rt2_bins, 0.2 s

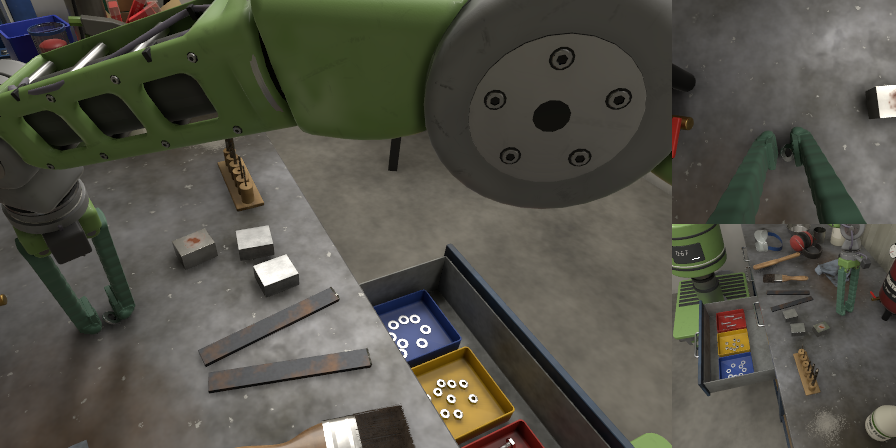R 643 634 923, 24 6 -97, 26 -97 0, 19. Camera 172 505 1413, 69 -31 -66, -40 -92 1

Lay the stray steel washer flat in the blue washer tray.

0 128 128 128 128 128 128 255
